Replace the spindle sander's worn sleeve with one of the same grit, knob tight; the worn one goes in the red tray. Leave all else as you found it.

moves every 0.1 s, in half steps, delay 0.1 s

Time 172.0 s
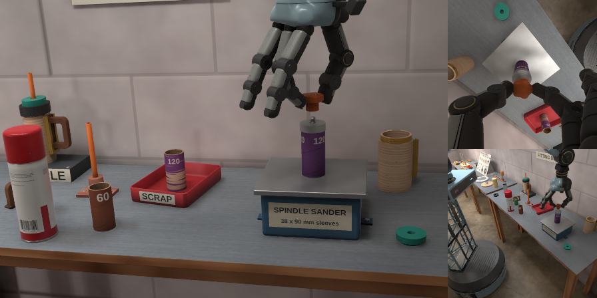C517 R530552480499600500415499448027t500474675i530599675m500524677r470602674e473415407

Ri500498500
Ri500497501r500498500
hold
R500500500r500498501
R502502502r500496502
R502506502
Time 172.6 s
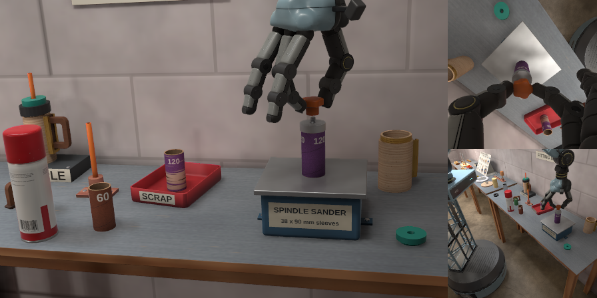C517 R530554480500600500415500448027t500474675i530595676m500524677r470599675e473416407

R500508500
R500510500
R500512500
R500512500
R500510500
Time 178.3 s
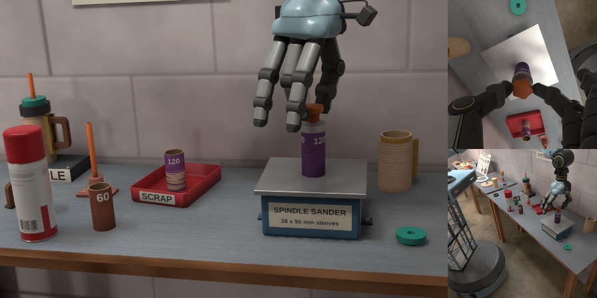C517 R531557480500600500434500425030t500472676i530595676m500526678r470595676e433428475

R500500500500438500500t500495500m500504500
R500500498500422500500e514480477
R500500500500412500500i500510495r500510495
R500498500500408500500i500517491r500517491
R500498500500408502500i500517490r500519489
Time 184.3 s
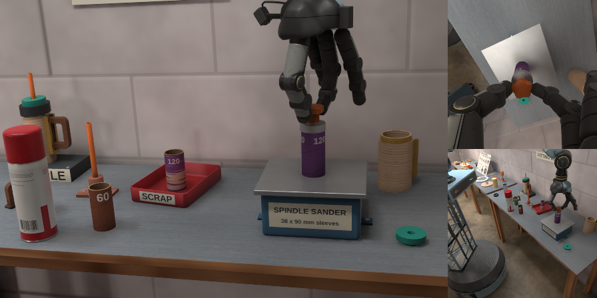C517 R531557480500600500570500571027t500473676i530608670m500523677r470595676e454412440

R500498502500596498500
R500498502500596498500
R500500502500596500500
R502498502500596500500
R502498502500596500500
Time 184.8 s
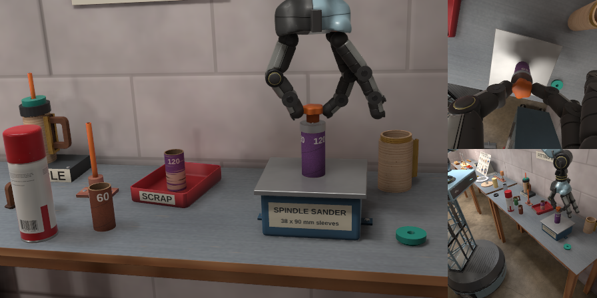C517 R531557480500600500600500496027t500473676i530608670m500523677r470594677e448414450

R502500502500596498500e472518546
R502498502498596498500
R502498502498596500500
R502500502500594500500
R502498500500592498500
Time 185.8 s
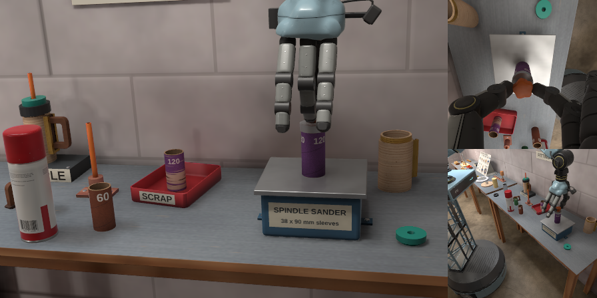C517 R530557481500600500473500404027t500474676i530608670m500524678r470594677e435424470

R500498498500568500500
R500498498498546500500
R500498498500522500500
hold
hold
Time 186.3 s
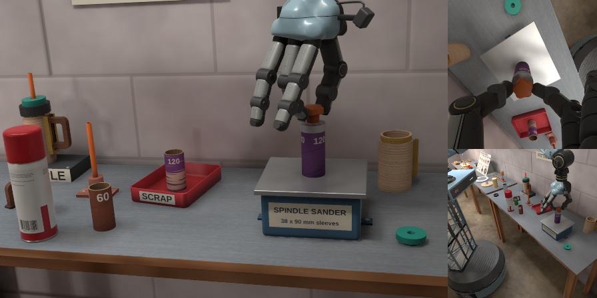C517 R530557481500600500427500432027t500474676i530608670m500524678r470594677e432429476

R500498498500496500500t500510497m500485495
R500498498500494500500t500504499m500494499
R500498498500494500500t500499500m500501500
R500498498500492500500
R500500500500482500500
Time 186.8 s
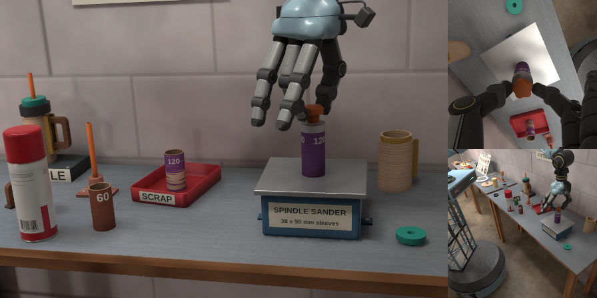C517 R530557481500600500430500429030t500472676i530608670m500526678r470594677e432429476

R500500500500470500500t500500499m500501500
R500500500500454500500t500498500m500502500
R500500500500438500500t500495500i500505497m500505500r500509496
R500498498500422500500t500494500i500510492m500505500r500517491
R500498498500412500500t500496500i500510492m500503500r500517490
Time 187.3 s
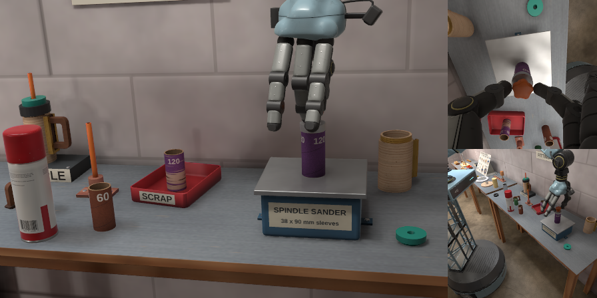C517 R531557480500600500466500406037t500469676i530609669m500529678r470599675e434426472

R500500500500408500500i500508494r500514490
R500500500500408500500r500512491e519480470
R502498500502408500500i500512490r500512491
R500498500502408502500i500509492
R500500500500408502500i500505495r500505496
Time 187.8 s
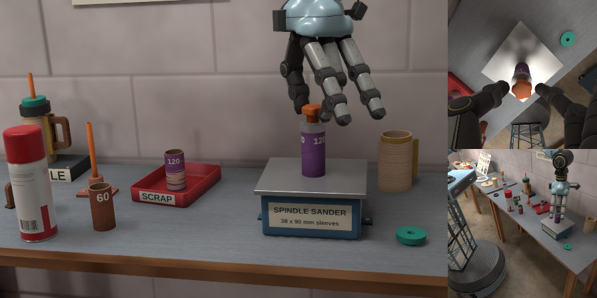C517 R531557481500600500551500414041t500466676i530621661m500531678r470622660e440419463

R500500500500406500500i500503497
R500500500500404500500i500504496
R500498500500404500500i500503497e521488468
R500500500500404502500i500503497
R500500502500404502500
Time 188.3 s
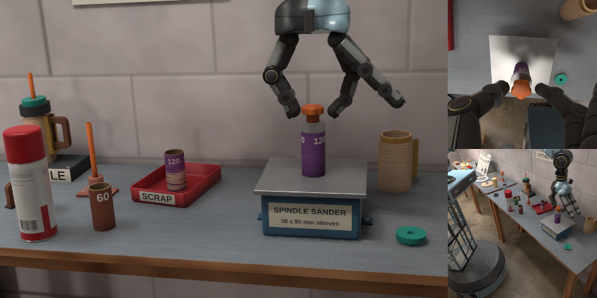C517 R531557481500600500599500488042t500466676i530620661m500531678r470625657e446414453

R502500500502406500500i500503497
R500498500502406500500
R498498500500404500500i500503497
R500500500500404500500i500503497
R500502500500404502500i500503497
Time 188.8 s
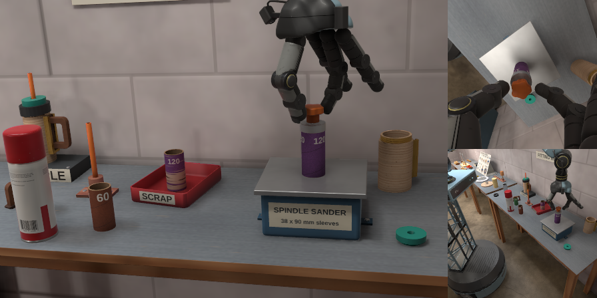C517 R531557481501600500570500572042t500466676i530618663m500531678r470625657e453412443

R500500500500402502500i500503497
R498500500500400500500i500504496e521498466
R498498500500400500500
R500500500500400502500i500506495
R500500498500402502500
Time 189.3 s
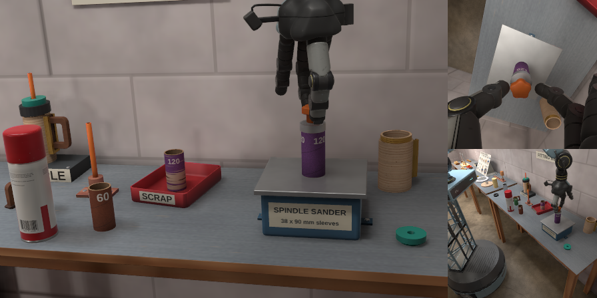C517 R530557481500600500492500600042t500466676i530615665m500531678r470625657e459411432

R500500498502404500500
R498500500502404500500i500505496
R500500498500404500500i500505496
R500502498500404500500i500505496
R500500500500404500500i500504496
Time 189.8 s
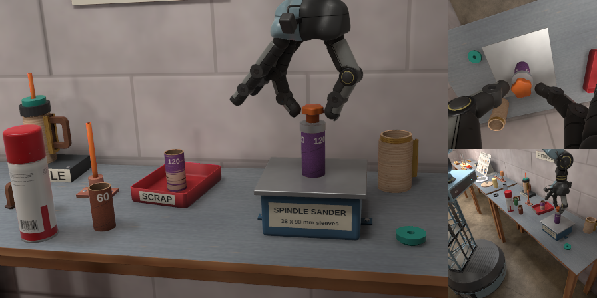C517 R530557481500600500410500544042t500466676i530621660m500531678r470625657e466413421

R500498500500404502500
R500500500500404502500
R500502498500414500500e519512470
R500500498502432500500
R498498502502456500500
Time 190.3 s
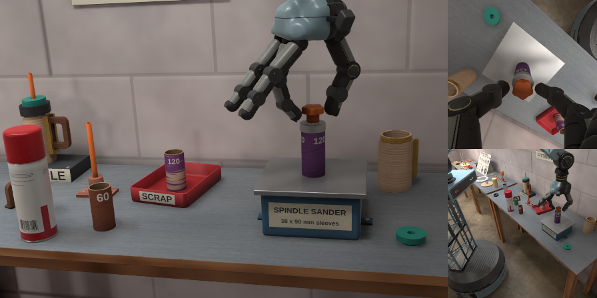C517 R530557481500600500408500460042t500466676i530624657m500531678r470625657e473416410

R500500500500482500500
hold
R500500500500500500500
hold
hold
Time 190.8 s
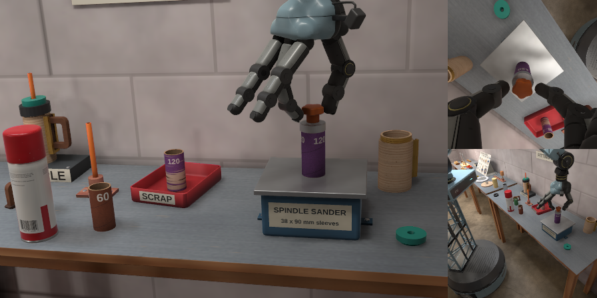C517 R530557481500600500415500447042t500466676i530624657m500531678r470625657e474417408

R498500502500504500500t500504500m500496500
R498500500500506500500t500505500m500495500
R500500500500506500500t500505500m500495500
R500500500500508500500t500505500m500495500
R500500500500516500500t500505500m500495500
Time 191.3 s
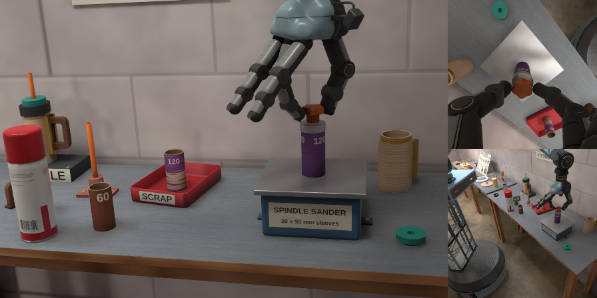C517 R530557481500600500413500451033t500471676i530624657m500527678r470625657e474417408

R500500500500528500500t500501500m500499500
R500500500500546500500t500505498i500498502m500492497r500499501
R500500500500564500500t500510496i500494505m500484494r500495504
R500500502500580500500t500514495i500493506m500479492r500491507
R500498500500592500500i500492506r500492507
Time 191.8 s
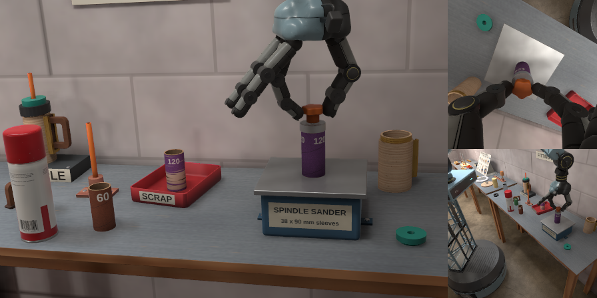C517 R530557481500600500400500492029t500473676i530621660m500525678r470621660e472416412

R500498502500596500500i500492506r500492506
R500498502500596500500i500492506r500492506
R500498502498596500500i500492505r500492505
R500498502498596500500i500492505r500492505
R500498502500596498500i500492505r500492505e470490545
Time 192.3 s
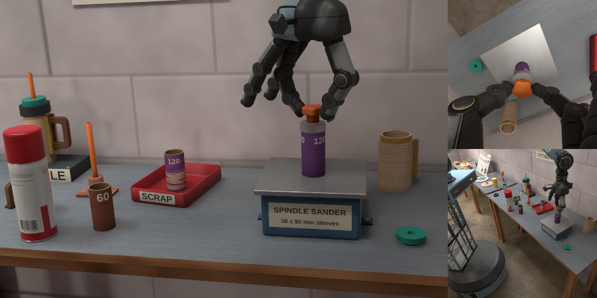C517 R531557481500600500433500574028t500473675i530609669m500524677r470609669e466413422

R500498502500596498500i500492505r500492504
R500498502500598500500i500492504
R500498502500600500500
R500498502500600500500i500495502r500495502
R500498502500600500500i500496502r500495502
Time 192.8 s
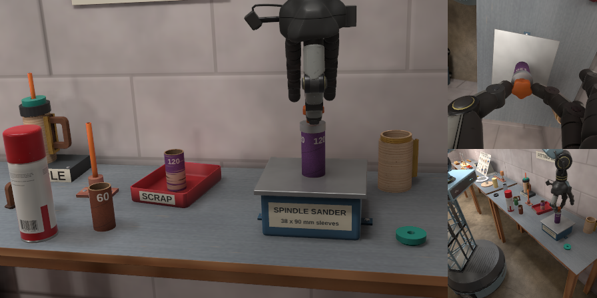C517 R531557481500600500520500598028t500472676i530598675m500524677r470599674e458411434

R500498502500600500500
R500498502498598500500
R500498502498596500500
R500498502500596498500
R500498502500596498500e472510544
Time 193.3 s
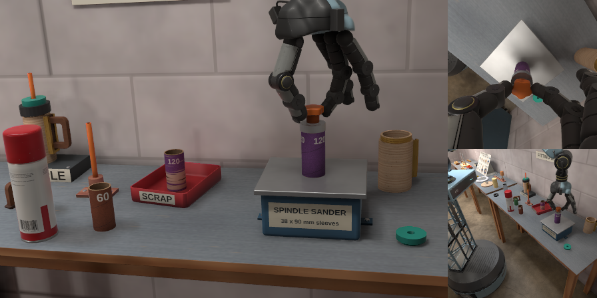C517 R531557480500600500591500541028t500472676i530595676m500524677r470595676e452412444

R502498502500596500500
R502498502500596500500
R502498502500596498500
R502498502500596498500
R502498502500596500500
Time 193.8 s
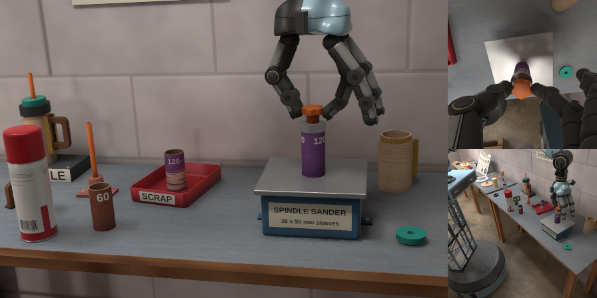C517 R531557480500600500588500452028t500472676i530594676m500524677r470595676e445415455

R502498502500596500500
R502498502498594500500e472524544
R502498502498592500500
R502498502500592498500
R502498500500592498500
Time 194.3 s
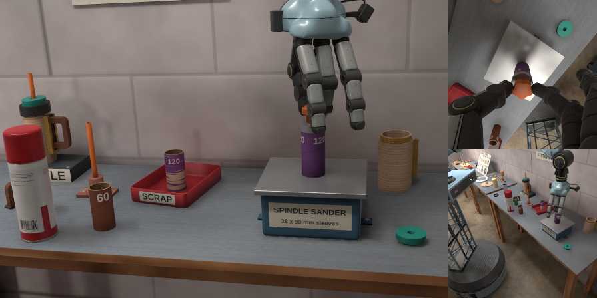C517 R530557480499600500517500401028t500473675i530594676m500525678r470595676e439421466

R502498500500590500500
R502498500500590500500
R502498500498582500500e479526532
R500498500498568500500
R500498500500548500500
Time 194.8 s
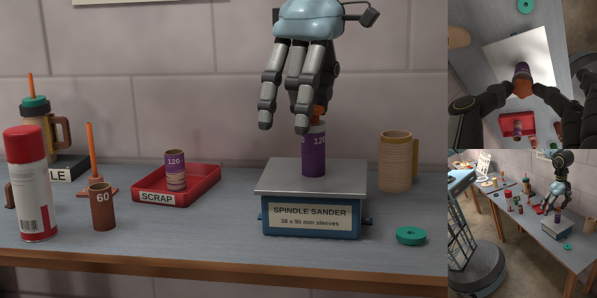C517 R530558481500600500439500421028t500474675i530594676m500525678r470595676e433427474

R500498498500522500500
hold
hold
hold
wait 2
R500496498
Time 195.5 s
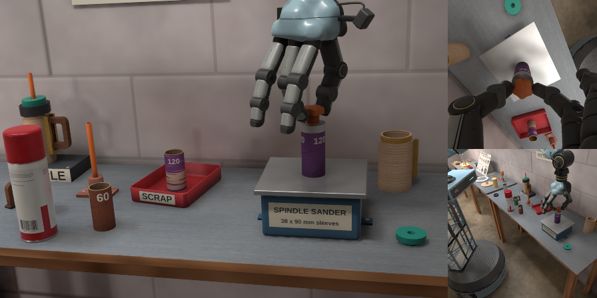C517 R530557481500600500428499431028t500474675i530594676m500525678r470595676e432429476

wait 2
R500496498500498500500t500507498m500488497
R500496498500496500500t500501500m500499500
R500496498500494498500t500499500m500501500
R500498498500492498500
R500498498500482500500t500499499m500500499
R500500500500470502500m500501499
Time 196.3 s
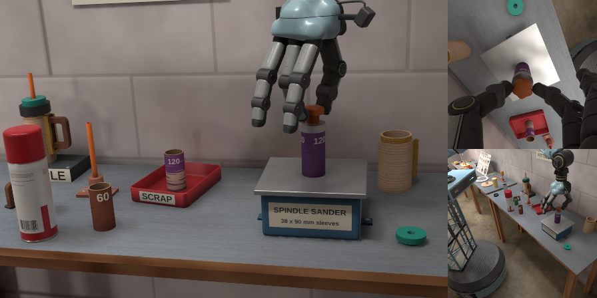C517 R530557480500600500431500428032t500472676i530594676m500527678r470595676e432428476

R500500500500454500500t500497500m500504500
R500498500500438500500t500496500m500503500e510484483
R500498498500422500500i500510495r500510495
R500500500500412502500i500519490m500501500r500517491
R502500500502410502500i500523486m500501500r500517490
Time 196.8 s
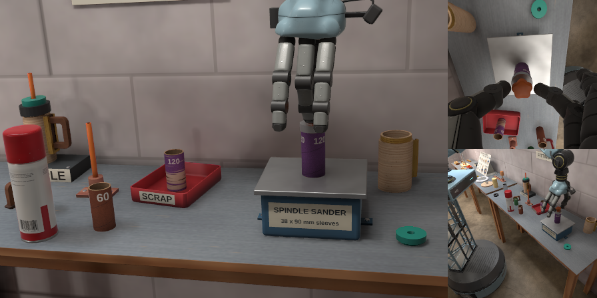C517 R531557480500600500474500403038t500468675i530596676m500530678r470597675e435424471

R500498500502408500500r500516489
R500498498500408500500i500509493r500513490e517480469
R500498500500408500500i500507494
R500502502500408500500i500506495r500506496
R502500498500406500500r500504497
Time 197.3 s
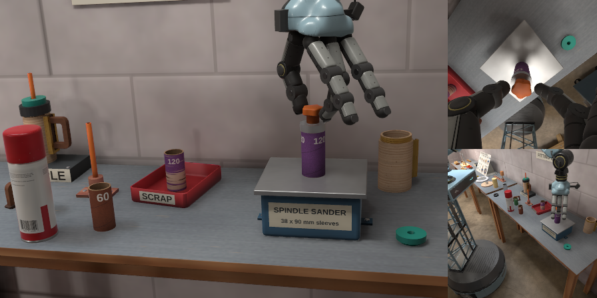C517 R531557481500600500558500419040t500467675i530620661m500530678r470620660e441418462

R500498498500404502500
R500498502500404502500
R500500502502404500500r500503497
R500500500502404500500r500503497e523490466
R500500498500406502500r500505496
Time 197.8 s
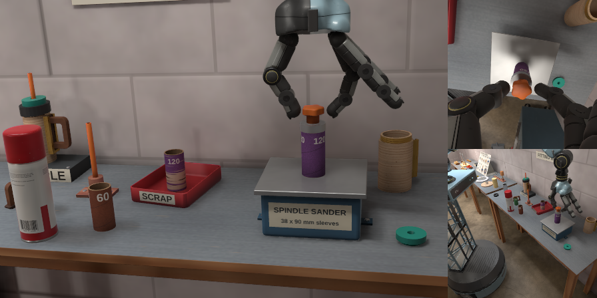C517 R531557481500600500600500497040t500467675i530625657m500530678r470621660e448414451

R500500502500406502500
R500498500500404500500
R500498498500404500500r500501499
R498500500500404500500
R500502500500402502500
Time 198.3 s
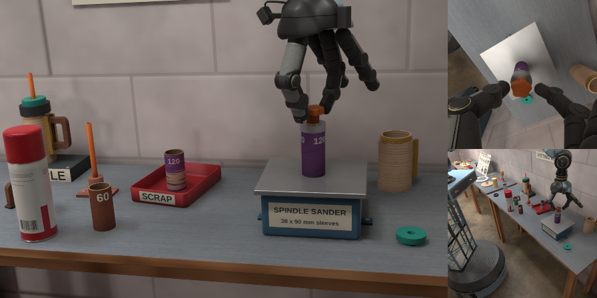C517 R531557481500600500570500572040t500467675i530625657m500530678r470625657e454412441

R500500500500400502500
R498500500502400500500
R498500500502400500500
R500498498500402500500
R500500498500404502500
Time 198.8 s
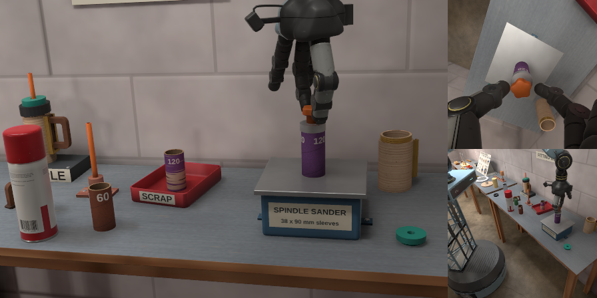C517 R530557481500600500482500598040t500467675i530625657m500530678r470625657e461411429

R498500500500404502500
R500500500500404500500e521506468
R500500500500404500500
R498500500500404500500
R500500498502404500500
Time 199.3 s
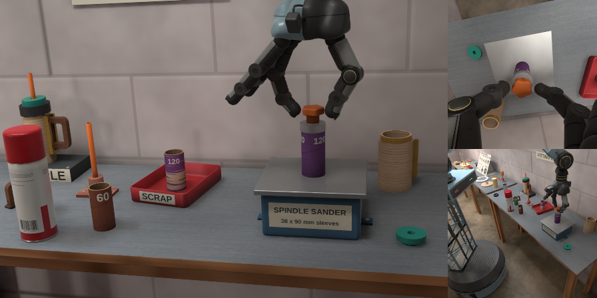C517 R530557481500600500407500536040t500467675i530625657m500530678r470625657e467413419

R500500498502404502500
R500500498500414502500
R500500500500432500500
R500500502500456500500
R500500500500482500500
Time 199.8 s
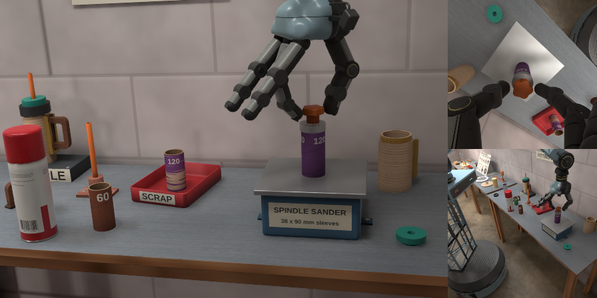C517 R530557481500600500411500455040t500467675i530625657m500530678r470625657e474417409

hold
hold
R498500500500500500500
hold
R500500500500502500500t500503500m500497500
R500500500500504500500t500504500m500496500
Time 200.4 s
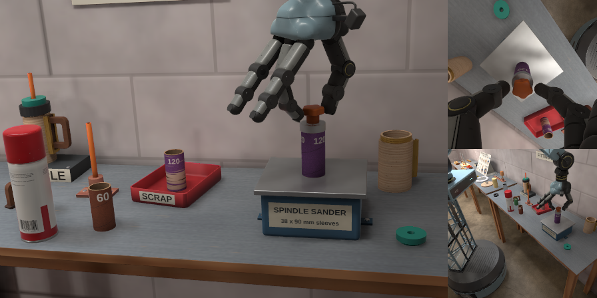C517 R530557481500600500415500447040t500467675i530625657m500530678r470625657e474417408

R500500500500506500500
R500500500500506500500t500504500m500496500
R500500500500512500500t500504500m500496500
R500500500500522500500t500504500m500496500
R500500500500534500500t500504499m500493498r500499501
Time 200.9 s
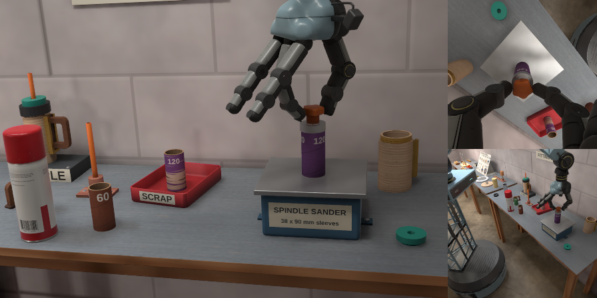C517 R530557481500600500412500452031t500472675i530625657m500526678r470625657e474417409

R500500500500546500500t500515495i500497503m500476491r500495504
R500500500500564500500t500526489i500493506m500461480r500493506
R500498500500582500500t500529487i500491508m500457477r500493506
R500498500500592498500t500530487i500492506m500456477r500492506
R500498502500596498500t500529487i500492506m500457477r500492506
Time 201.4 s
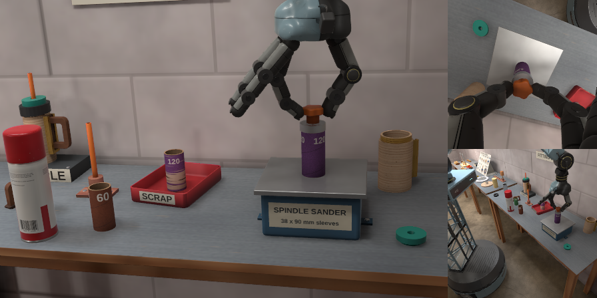C517 R530557481500600500400500504025t500474675i530619662m500523677r470619662e470415414

R500498502500598500500i500493505r500492506e472488546
R500498502500598500500r500492505
R500498502498596500500r500492505
R500498502498596500500
R500498502500596500500i500502499r500493504
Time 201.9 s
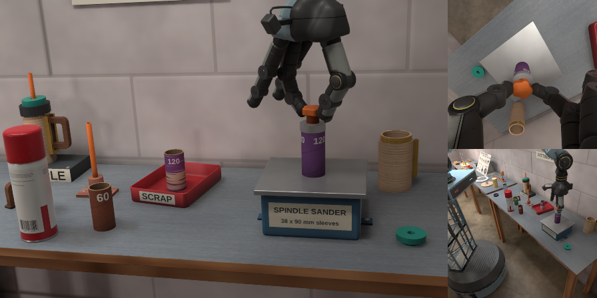C517 R530557481500600500444500583025t500474675i530606671m500523677r470606671e463412426

R500498502500598498500
R502498502498598498500
R502498502498594500500
R502498502500590500500r500498501
R502498502500586500500
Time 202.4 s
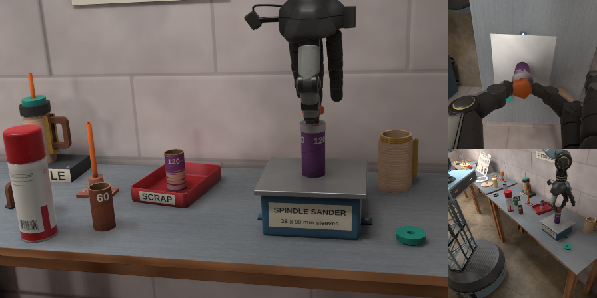C517 R531557481500600500532500595025t500474675i530608670m500523677r470600674e457411436

R502498502500586498500
R502498502498586498500
R502498502498586500500e474508542
R502498500500586500500
R502496500500586500500
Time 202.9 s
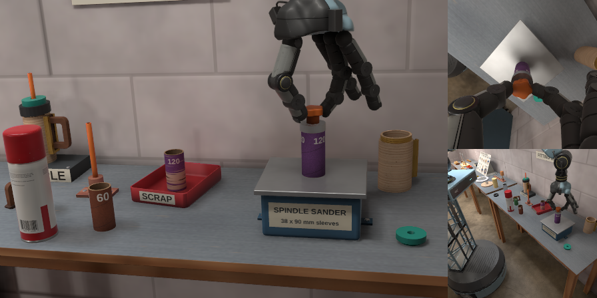C517 R531557480500600500592500540025t500474675i530608670m500523677r470599675e451413446

R502496500500586500500
R502496500500586500500
R502496500500586498500e474516540
R502496500498586500500
R502496500498586500500
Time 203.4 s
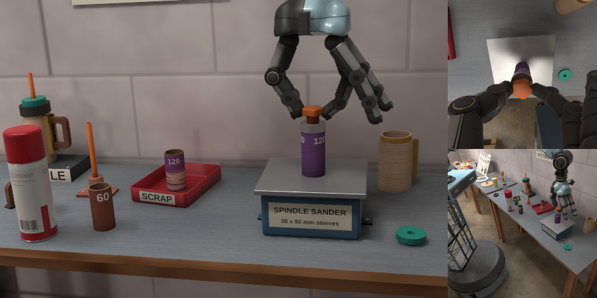C517 R531557480500600500591500459025t500474675i530608670m500523677r470599675e445415456

R502496500500586500500
R502496500500586498500
R502496500500586500500
R502496500500586500500
R502496500500586500500
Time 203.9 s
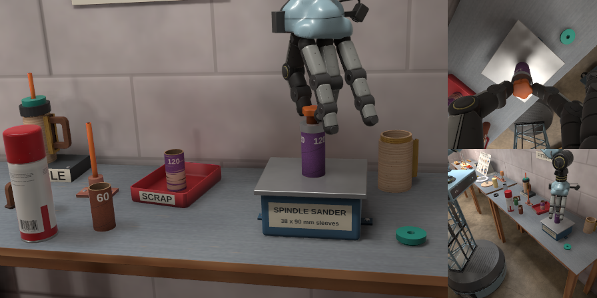C517 R530558480500600500532500405025t500474675i530608670m500523677r470599675e439420465

R502496500500586500500
R500496500498586500500e477526536
R500496498498586500500
R500496498500586498500
R500496498500568498500
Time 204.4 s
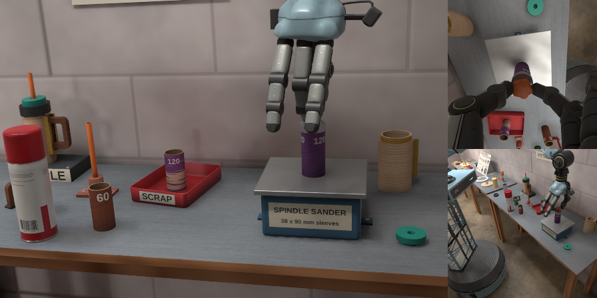C517 R530558480500600500452499412025t500475675i530608670m500523677r470599675e434427474

R500496498500532500500
hold
hold
R500496498500498500500t500522491m500466485r500499500
R500496498500496500500t500508497m500488496
